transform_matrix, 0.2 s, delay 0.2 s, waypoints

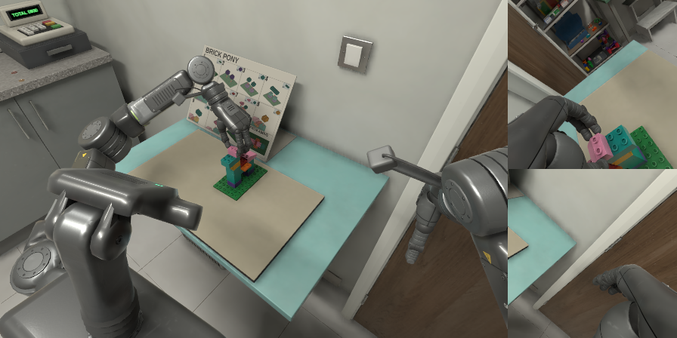R 422 -318 295, 0 0 -100, 100 0 0, 96, tips 15 -12 123, 21 106 124, 4 106 125, -13 107 122, -28 104 102. L 563 147 159, 2 -2 -100, 12 99 -2, 31, tips 15 -22 124, 24 -69 126, 6 -69 126, -10 -42 57, -22 -41 52. Base. Camera 58 -241 681, 61 39 -69, 53 -85 -1
right matrix: 0.000 1.000 -0.004 0.422 1.000 0.000 0.000 -0.318 0.000 -0.004 -1.000 0.295; gripper: 0.096; thumb: 0.015 -0.012 0.123; index: 0.021 0.106 0.124; middle: 0.004 0.106 0.125; ring: -0.013 0.107 0.122; little: -0.028 0.104 0.102
left matrix: -0.992 0.121 0.015 0.563 0.121 0.992 -0.018 0.147 -0.017 -0.016 -1.000 0.159; gripper: 0.031; thumb: 0.015 -0.022 0.124; index: 0.024 -0.069 0.126; middle: 0.006 -0.069 0.126; ring: -0.010 -0.042 0.057; little: -0.022 -0.041 0.052
base: 0.000 0.000 0.000

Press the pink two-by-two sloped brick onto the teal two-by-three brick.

right matrix: 0.000 1.000 -0.002 0.421 1.000 0.000 0.000 -0.318 0.000 -0.002 -1.000 0.295
left matrix: -0.992 0.123 0.015 0.558 0.123 0.992 -0.017 0.147 -0.017 -0.015 -1.000 0.197; gripper: 0.044; thumb: 0.015 -0.016 0.124; index: 0.024 -0.076 0.126; middle: 0.006 -0.077 0.126; ring: -0.010 -0.041 0.061; little: -0.021 -0.039 0.054
